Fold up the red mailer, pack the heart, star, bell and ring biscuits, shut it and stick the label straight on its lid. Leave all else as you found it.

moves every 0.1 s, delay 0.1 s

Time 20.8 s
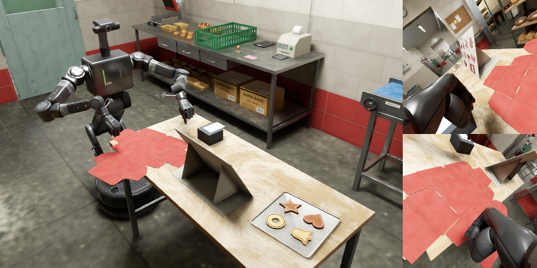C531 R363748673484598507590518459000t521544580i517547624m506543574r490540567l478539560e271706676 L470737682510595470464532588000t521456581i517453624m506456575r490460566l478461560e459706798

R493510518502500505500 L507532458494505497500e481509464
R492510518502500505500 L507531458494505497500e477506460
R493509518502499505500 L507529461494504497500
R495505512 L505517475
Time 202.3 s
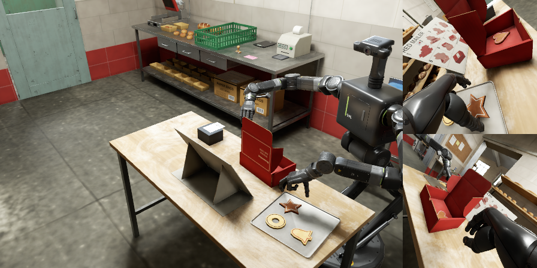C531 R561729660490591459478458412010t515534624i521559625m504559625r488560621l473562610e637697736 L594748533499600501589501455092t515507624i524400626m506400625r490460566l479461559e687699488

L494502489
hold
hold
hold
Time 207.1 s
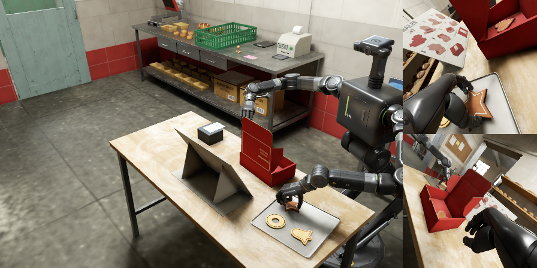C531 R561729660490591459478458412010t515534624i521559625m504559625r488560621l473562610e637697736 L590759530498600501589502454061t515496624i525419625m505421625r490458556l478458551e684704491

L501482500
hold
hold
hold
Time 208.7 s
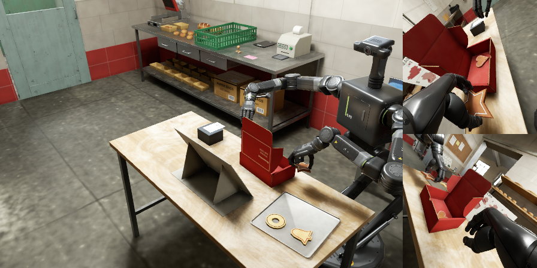C531 R561729660490591459478458412010t515534624i521559625m504559625r488560621l473562610e637697736 L610738575500600500592500460061t515496624i525419625m505421625r490458556l478458551e674701495

L473498547500496500500e455505542
L471499542500496500500e461503542
L465499530500494501500e469500537
L461504515500493501500e478500529
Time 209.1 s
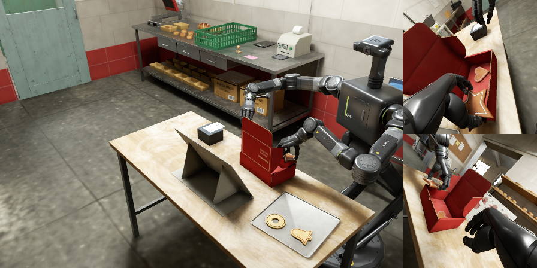C531 R561729660490591459478458412010t515534624i521559625m504559625r488560621l473562610e636697736 L597738593501600500594499465061t515496624i525419625m505421625r490458556l478458551e655702511

L465516500501493501500
L474531492501495501500
L485544491
L493549495500499501500
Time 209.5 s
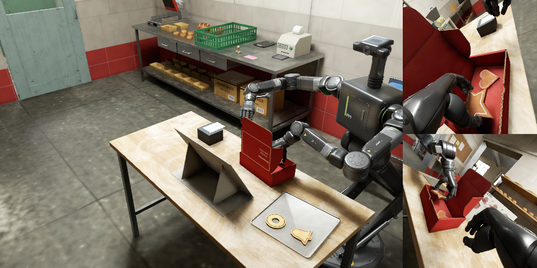C531 R561729660490591459478458412010t515534624i521559625m504559625r488560621l473562610e636697736 L584747594501600500596499473061t515496624i525419625m505421625r490458556l478458551e650705520

L499542498
L501529499
L501513499
L501505499
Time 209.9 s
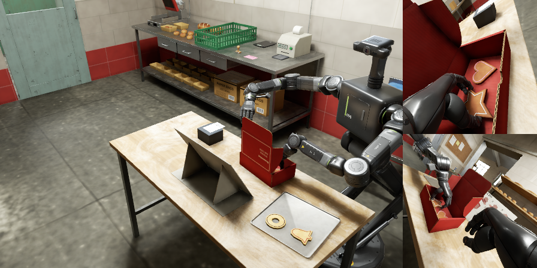C531 R561729660490591459478457412010t515534624i521559625m504559625r488560621l473562610e637697736 L583762593500600500596500474061t515496624i525419625m505421625r490458556l478458551e652713521

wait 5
L501498499
hold
hold
Lt500488500i498505500m501504499
Lt500499501i498496501m501492501r500501504l501502502
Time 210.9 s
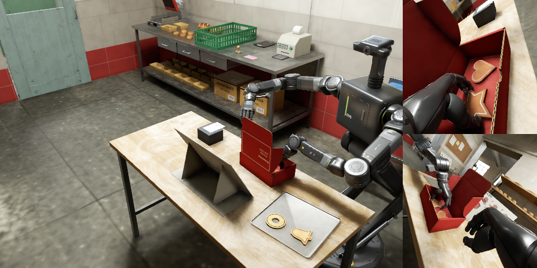C531 R561729660490591459478457412010t515534624i521559625m504559625r488560621l473562610e637697736 L583763593500600500596500474061t515496624i525419625m505421625r490458556l478458551e653714521

Lt500512500i499484501m501478501r500502508l500501504
Lt500515499i500481500m501475500l500502505
Lt500514497i499484498m501479498
Lt500506498i499490497m500491498r500500502l500500502
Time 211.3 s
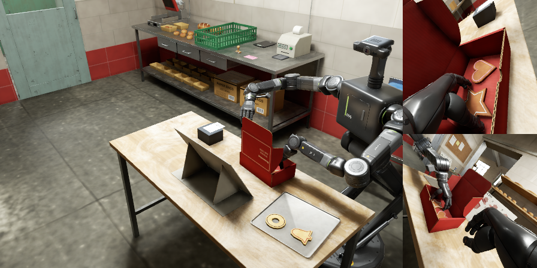C531 R561729660490591459478457412010t515534624i521559625m504559625r488560621l473562610e637697736 L583763593500600500596500474096t515510624i525399626m506395626r490460564l478461556e653714521

Li499495498m500498499r500500502l501500502
Lm500501500
Ll500500502
Ll500500502
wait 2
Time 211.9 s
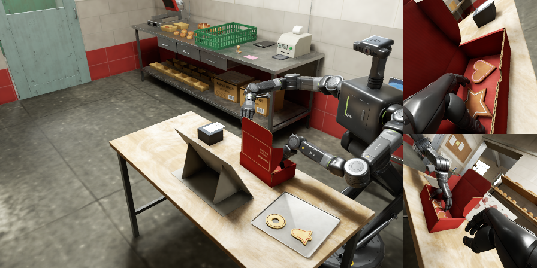C531 R561729660490591459478457412010t515534624i521559625m504559625r488560621l473562610e637697736 L583763593500600500596500474096t515512623i524394624m506393625r490460566l479461559e653714521

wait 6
L502491499e497493499
L502478499e495486497
L502463499
L504452499
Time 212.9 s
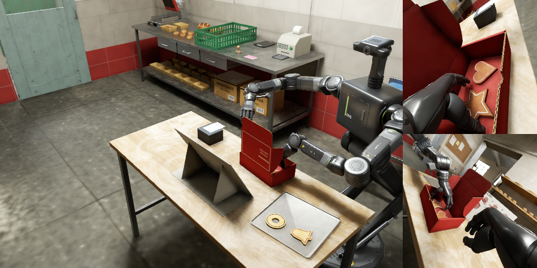C531 R561729660490591459478457412010t515534624i521559625m504559625r488560621l473562610e637697736 L583759593500600500596500474096t515512623i524394624m506394625r490460566l479461560e652712521

L512451503500501500500
L523459509500504500500
L533474506500506499500
L540487491500507499500e513493478
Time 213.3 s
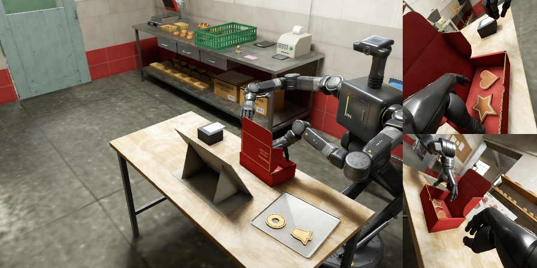C531 R561729660490591459478457412010t515534624i521559625m504559625r488560621l473562610e637697736 L587741595499600500596501472096t515512623i524394624m506394625r490460566l479461560e650704519

L540495474500507500500
L537498461500506500500
L532499454500506500500
L529499451500506499500
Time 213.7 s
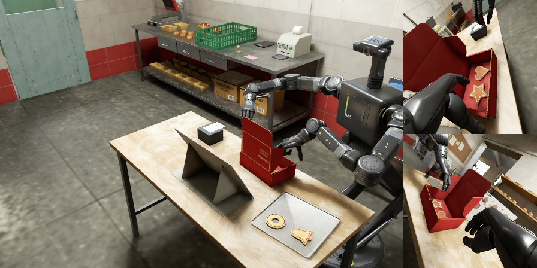C531 R561729660490590459478457412010t515534624i521559625m504559625r488560621l473562610e636697736 L602738587499600500593501463096t515512623i524394624m506394625r490460566l479461560e659702507

L524499449500506499500
L520499448500505500500
L512501446500505500500e550486472
L502503445500504500500
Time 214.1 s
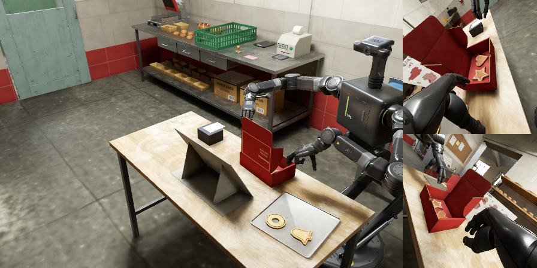C531 R561729660490590459478457412010t515534624i521559625m504559625r488560621l473562610e637697736 L613738564499600500589501455096t515512623i524394624m506394625r490460566l479461560e685698489

L492506445501503500500
L487508446501502500500
L485508446500502500500
L486508447500502500500
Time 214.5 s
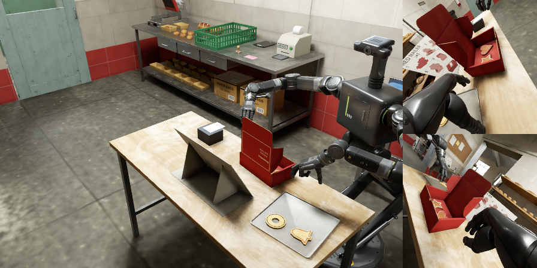C531 R561729660490591459478457412010t515534624i521559625m504559625r488560621l473562610e637697736 L610740542499600501587501451096t515512623i524394624m506394625r490460566l479461560e696696485

L485508447500502500500
L485508446500502500500
L485508447499503501500
L486508448
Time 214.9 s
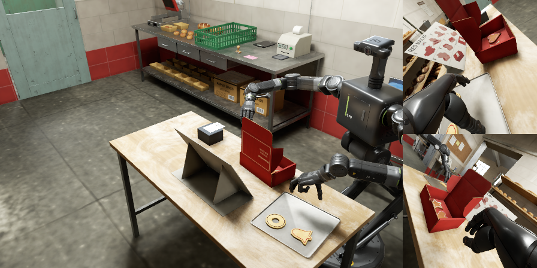C531 R561729660490591459478457412010t515534624i521559625m504559625r488560621l473562610e637697736 L604744520499600501586501448096t515512623i524394624m506394625r490460566l479461560e698696484

L485507447500502500500
L485507447500502500500e486502504
L485507447500503500500e482502506
L485508447499503501500e477503508
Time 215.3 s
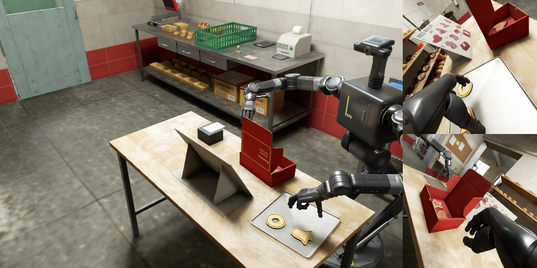C531 R561729660490591459478458412010t515534624i521559625m504559625r488560621l473562610e637697736 L598747499499600502584502446096t515512623i524394624m506394625r490460566l479461560e693697486

L489506458
L495503478
hold
L501498500
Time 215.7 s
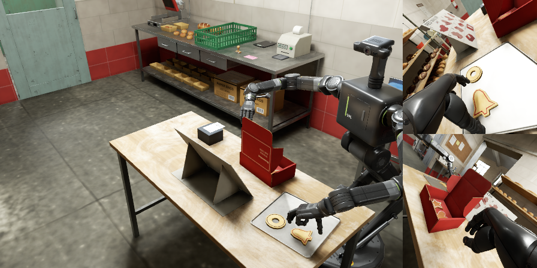C531 R561729660490591459478458412010t515534624i521559625m504559625r488560621l473562610e637697736 L594750485498600502583502444096t515512623i524394624m506394625r490460566l479461560e687698488

hold
hold
hold
hold
L498513504
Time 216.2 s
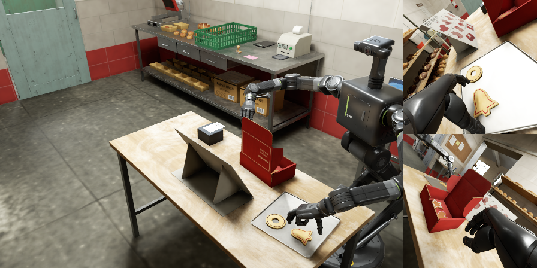C531 R561729660490591459478458412010t515534624i521559625m504559625r488560621l473562610e637697736 L594750485498600501583502444096t515512623i524394624m506394625r490460566l479461560e687698488

L496527506500501500500
L497533505
L500527502
L501516500
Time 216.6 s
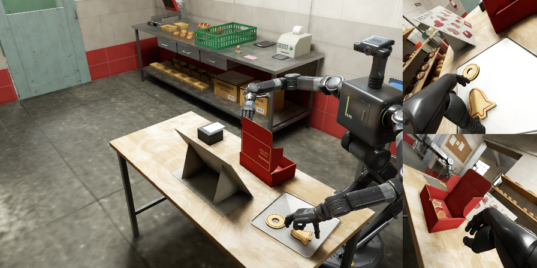C531 R561729660490591459478458412010t515534624i521559625m504559625r488560621l473562610e637697736 L592758487499600501582502443096t515512623i524394624m506394625r490460566l479461560e685702490

hold
hold
hold
hold
hold
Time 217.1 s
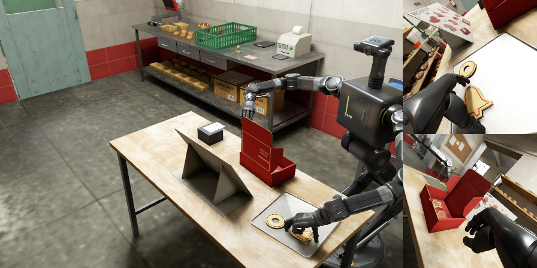C531 R561729660490591459478458412010t515534624i521559625m504559625r488560621l473562610e637697736 L592763487499600501582502443096t515512623i524394624m506394625r490460566l479461560e685704491

Lt500490502i500509502m500505501
Lt500485502i500515502m500511501
Lt500484501i500516501m500513500
Lt500488500i500512500m500511500
Lt500502500i500498500m500511500
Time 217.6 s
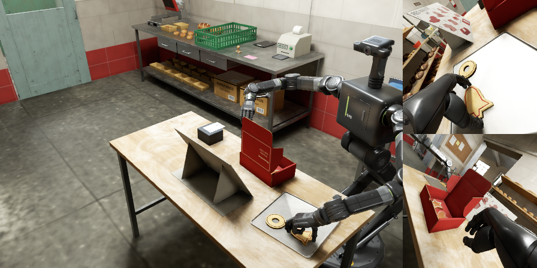C531 R561729660490591459478458412010t515534624i521559625m504559625r488560621l473562610e637697736 L592763487499600501582502443082t515501624i524405625m506404626r490460566l479461560e685704490

Lt500495501i499503501m500501500
Lt500487501i499506501m500501500r500500498l500500498
Lt500479501i499509501m500502500r500500497
Lt501482501m500505500l501500497
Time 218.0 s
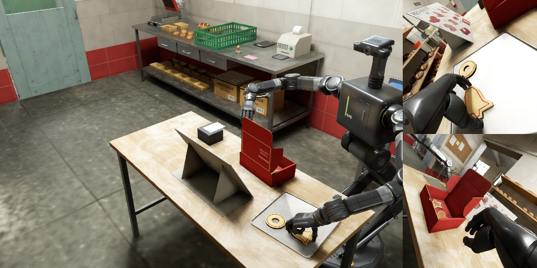C531 R561729660490591459478458412010t515534624i521559625m504559625r488560621l473562610e637697736 L592763487499600501582502443080t515501624i524406626m506407625r490460565l479461559e685704490

Lr500500497
Lr500500497l501499498
Lt501485500l500500498
Lr500500497l500500498
hold
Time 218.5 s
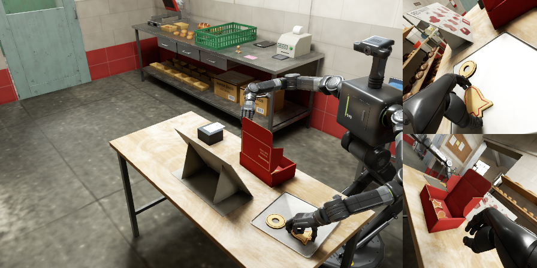C531 R561729660490591459478458412010t515534624i521559625m504559625r488560621l473562610e637697736 L592763487499600501582502443078t515499625i524405625m506406626r491460561l479460555e685704490

Lr500499497l500499498
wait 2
Lr499499499l500499498
L501496500
L501486500
L501476500r500499499
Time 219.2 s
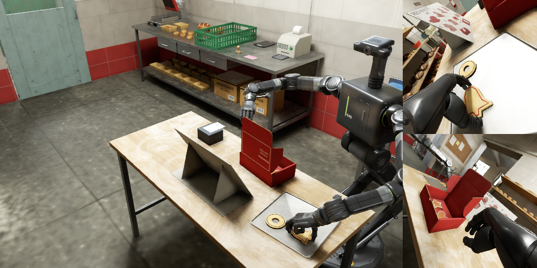C531 R561729660490591459478458412010t515534624i521559625m504559625r488560621l473562610e637697736 L592762487499600501582502443078t515499624i524405625m506406626r490459557l478459551e685704490

L501471501
L501473501
L501484500
hold
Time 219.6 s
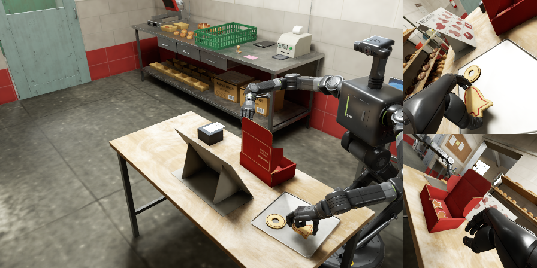C531 R561729660490591459478458412010t515534624i521559625m504559625r488560621l473562610e637697736 L593752487498600501582502443078t515499624i524405626m506406626r490458556l478458551e686700489

L501499500
hold
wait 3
L501499501
hold
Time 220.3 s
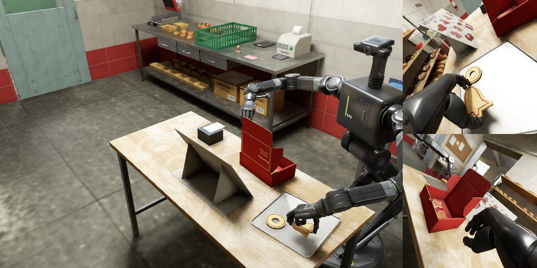C531 R561729660490591459478458412010t515534624i521559625m504559625r488560621l473562610e637697736 L593751487499600501582502443078t515499624i524405625m506406626r490458556l478458551e686700489

hold
L508495521500499500500e514495494
L515491542500498500500e524491489
L520489554500497500500
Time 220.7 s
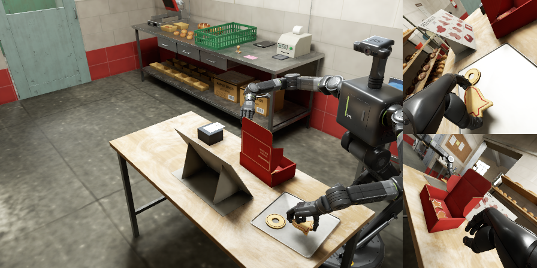C531 R561729660490591459478458412010t515534624i521559625m504559625r488560621l473562610e637697736 L594751492499600501583501444078t515499624i524405625m506406626r490458556l478458551e688699488

L521489555500497500500
L519490554500497500500
L519490553501497500500
L519490554501497500500
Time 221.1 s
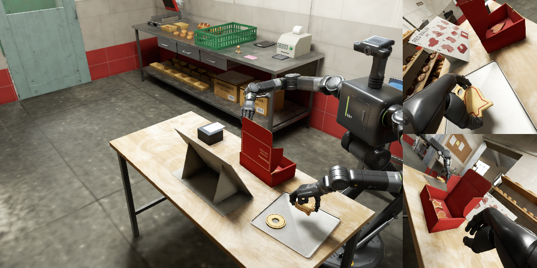C531 R561729660490591459478457412010t515534624i521559625m504559625r488560621l473562610e637697736 L602747514499600500585501447078t515499624i524405625m506406626r490458556l478458551e697696485

L519490554501497499500
L519490553500497499500
L519490553500497500500
L518490553501497500500
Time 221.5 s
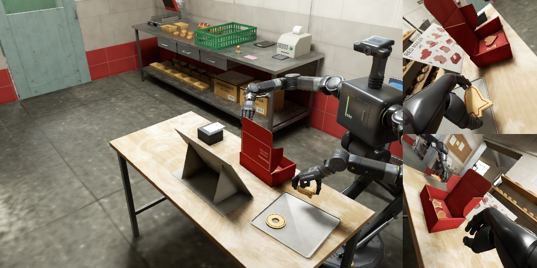C531 R561729660490591459478458412010t515534624i521559625m504559625r488560621l473562610e636697736 L610742539499600500588501452078t515499624i524405625m506406626r490458556l478458551e697696484

L517490554501497499500e479502506
L511491554500497499500e468503511
L503492555500497500500
L493494555501497500500
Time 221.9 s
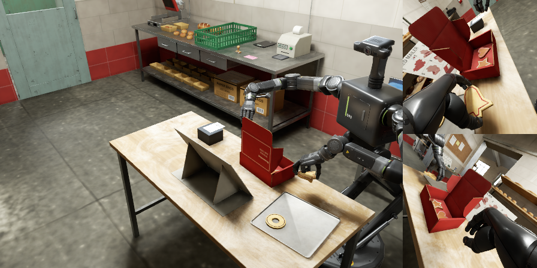C531 R561729660490591459478458412010t515534624i521559625m504559625r488560621l473562610e636697736 L614739558500600500589500455078t515499624i524405626m506406626r490458556l478458551e690697487

L484496553501496499500
L477497550500495499500
L474498549500495500500
L471498548500495501500e453502543
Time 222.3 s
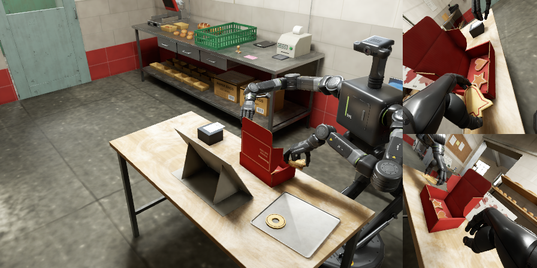C531 R561729660490591459478458412010t515534624i521559625m504559625r488560621l473562610e636697736 L607738580501600500592499460078t515499624i524405625m506406626r490458556l478458551e669701498

L470498546500495501500
L466498543500492501500
L462500539500489500500
L457501534500486500500
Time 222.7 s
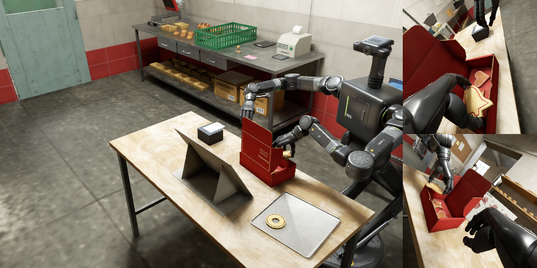C531 R561729660490591459478458412010t515534624i521559625m504559625r488560621l473562610e636697736 L591738601501600500596499471078t515499624i524405625m506406626r490458556l478458551e647702522

L455502530500484501500
L457509525500485501500
L462519520500487501500e487502543
L472535512e495511531
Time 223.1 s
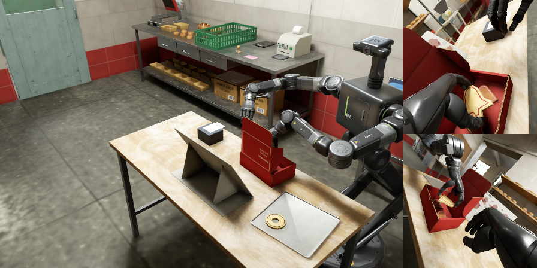C531 R561729660490591459478458412010t515534624i521559625m504559625r488560621l473562610e637697736 L573742612501600500600499491078t515499624i524405625m506406626r490458556l478458551e639702541

L482545505e501517519
L492543499e502514509
L497531498e501505503
L500515498e500500501
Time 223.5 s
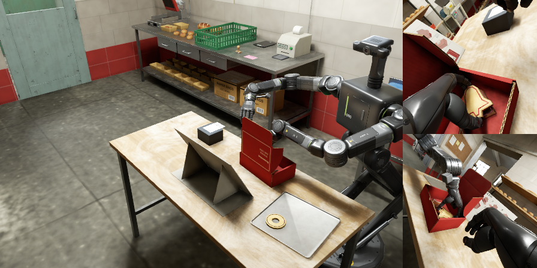C531 R561729660490591459478458412010t515534624i521559625m504559625r488560621l473562610e637697736 L568758613501600500600499494078t515499624i524405626m506406626r490458556l478458551e639706547

L501505499e499499501
hold
hold
hold
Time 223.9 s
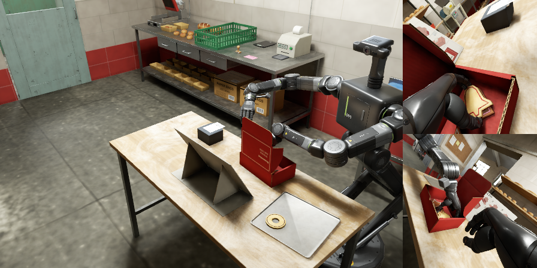C531 R561729660490591459478457412010t515534624i521559625m504559625r488560621l473562610e637697736 L568760613500600500600500493078t515499624i524405625m506406626r490458556l478458551e639706546

hold
L501499499500499500500
L501499498
hold
hold
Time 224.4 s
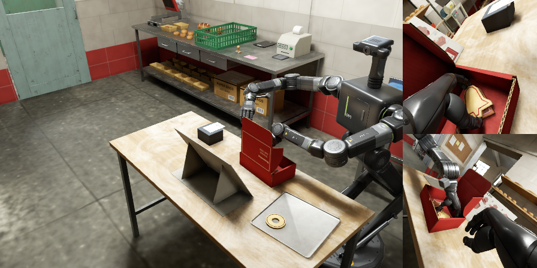C531 R561729660490591459478457412010t515534624i521559625m504559625r488560621l473562610e637697736 L568760613500600500600499494078t515499624i524405625m506406626r490458556l478458551e639706546

hold
Lt501493501i500505501m500503500
Lt500501500i500501500m500501500
Li500499500m500499500
Lt500501500i500498500m500498500
Lt500501500i500497500m500497500
Lt500502500i500497500m500497500
Lt500508499i500493499m500492500r500500503l500500502
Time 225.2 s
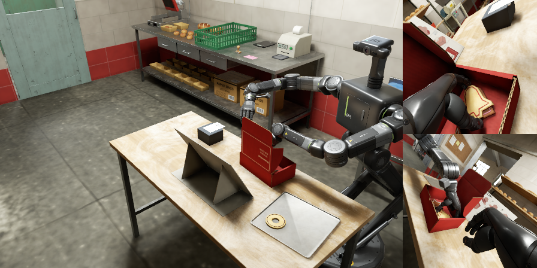C531 R561729660490591459478457412010t515534624i521559625m504559625r488560621l473562610e637697736 L568760613501600500600499494084t515502624i524402625m506404626r490458556l478458551e639706546

Lt500510499i500493499m500491500r500501504l500501503
Lr500503504l501502506
Lr500501505
Lr500500504l500500503
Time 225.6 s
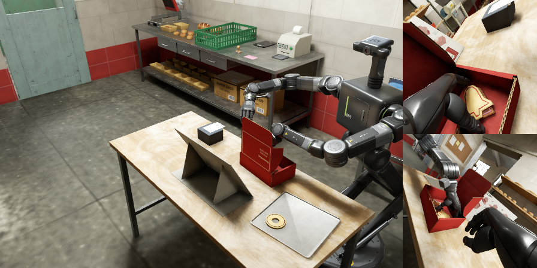C531 R561729660490591459478457412010t515534624i521559625m504559625r488560621l473562610e637697736 L568760613501600500600499494096t515512623i524394624m506395626r490460561l479460556e639706546

Lm500499500r500499503l500500502
Lr500500502l500500502
Lr500500502
hold
Lr500500501l500501501
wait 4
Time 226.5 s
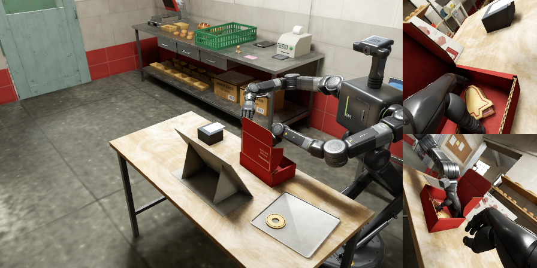C531 R561729660490591459478457412010t515534624i521559625m504559625r488560621l473562610e637697736 L568760613501600500600499494096t515513623i524394624m506394626r490460566l478461560e639706546

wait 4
L502491499
L503477499
L506461498
L512451498
L522454491500504501500e500479479
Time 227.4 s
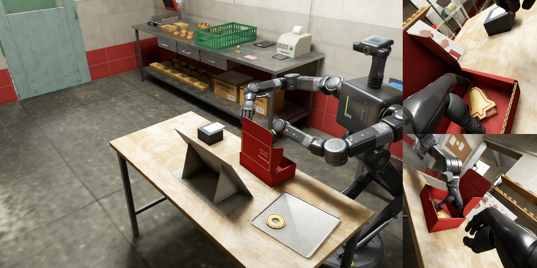C531 R561729660490591459478457412010t515534624i521559625m504559625r488560621l473562610e637697736 L569752613500600500600500494096t515513623i524394624m506394626r490460566l478461560e638703545

L534469482500509500500e508486464
L544484473500514500500e516495453
L549493470500517499500e522501450
L549498467500516499500e527502449
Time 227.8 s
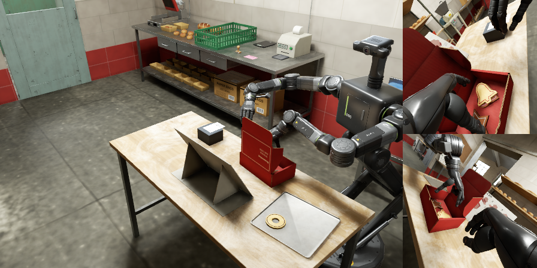C531 R561729660490590459478457412010t515534624i521559625m504559625r488560621l473562610e637697736 L580739607499600500599501484096t515513623i524394624m506394626r490460566l478461560e641697531

L545499463500513499500e531501451
L540499458500510499500e535498452
L535499454500508499500
L532500450500507499500
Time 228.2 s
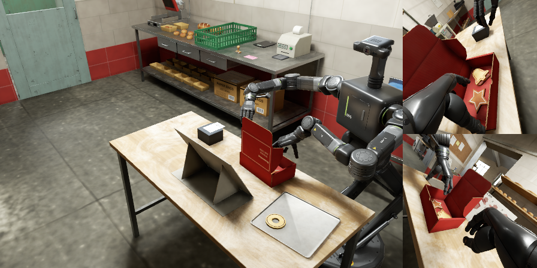C531 R561729660490590459478457412010t515534624i521559625m504559625r488560621l473562610e637697736 L598738592499600500594501466096t515513623i524394624m506394626r490460566l478461560e654697511

L530499450501507499500
L525499448501507500500
L517500446500506500500
L504503446500506500500
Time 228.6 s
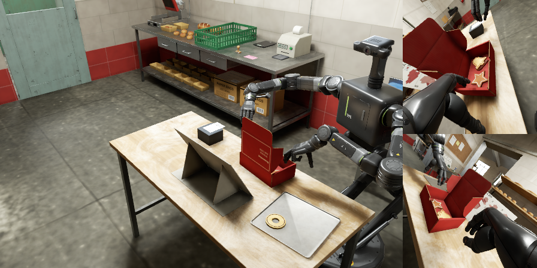C531 R561729660490590459478457412010t515534624i521559625m504559625r488560621l473562610e636697736 L610738572499600501590501456096t515513623i524394624m506394626r490460566l478461560e674696494

L487505449500505500500
L474507451500504500500
L468509453500503500500e503496498
L466509455500503500500
